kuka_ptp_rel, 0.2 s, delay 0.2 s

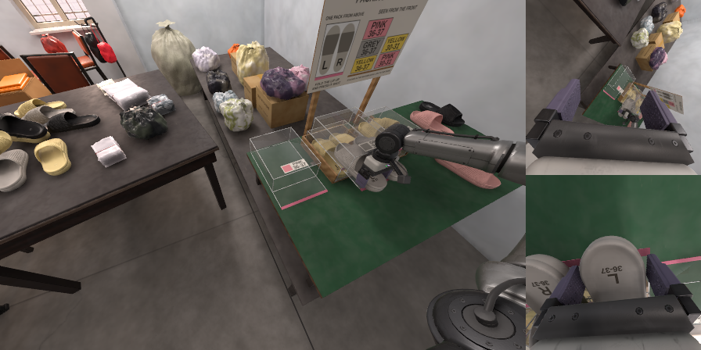R joints 42 98 -63 101 94 -76 17, 316 -614 116, -13 3 -99, 23 97 -1, 94. L joints 129 38 -76 87 104 -91 86, 505 168 654, 55 -33 -76, 30 -77 56, 94. Torso joints 262. Base. Head -36 52. Camera 221 -44 661, 50 -36 -79, -59 -81 0

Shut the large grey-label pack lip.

R: PTP_REL {A1 0.24, A2 1.23, A3 0.36, A4 1.07, A5 0.64, A6 -0.48, A7 -0.01}
